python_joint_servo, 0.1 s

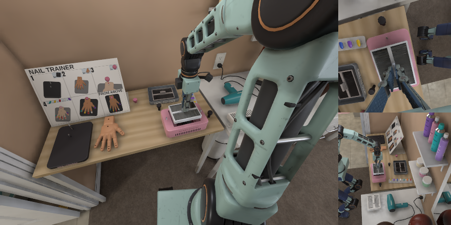R joints 14 13 21 112 -6 56 -93, 445 31 130, -1 0 -100, -98 -22 1, 7. Torso joints 224. Base. Camera -2 131 598, 66 -3 -75, -5 -100 0
arm.servo_j([0.241, 0.234, 0.359, 1.961, -0.102, 0.971, -1.624])
arm.gripper.move(0.007)
torso.move(0.224)
base.move(0.000, 0.000, 0.000)

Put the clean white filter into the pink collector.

arm.servo_j([0.241, 0.235, 0.361, 1.961, -0.102, 0.972, -1.631])
arm.gripper.move(0.000)
